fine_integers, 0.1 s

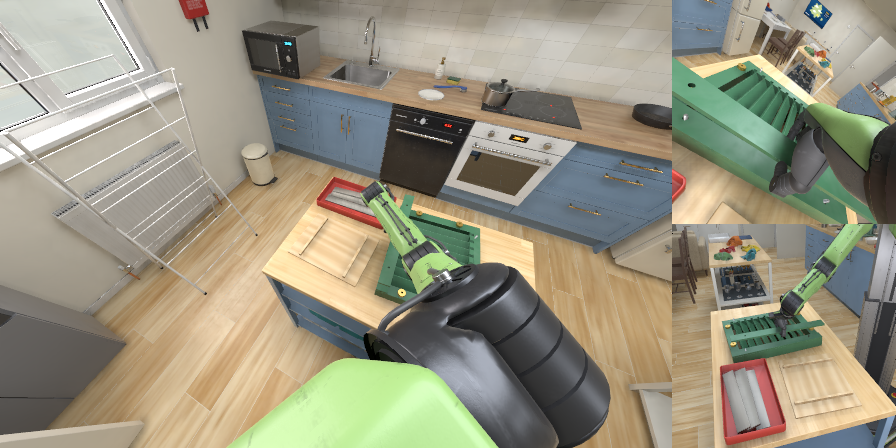R 375 -511 110, -5 -3 -100, -83 -55 5, 22, tips 17 22 106, 17 72 108, 6 45 63, -10 42 56. Base. Head -35 52. Camera 112 -44 802, 51 -35 -79, -57 -82 0
37466,-51105,10968,27263,-14657,-435,2162,1718,2172,10611,1675,7172,10779,631,4495,6250,-974,4228,5623,0,0,0,-6093,9062

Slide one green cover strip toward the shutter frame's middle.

37127,-51623,10548,27513,-14178,-425,678,1697,2693,10495,1783,6488,10551,631,4498,6241,-972,4232,5615,0,0,-2,-6082,9060
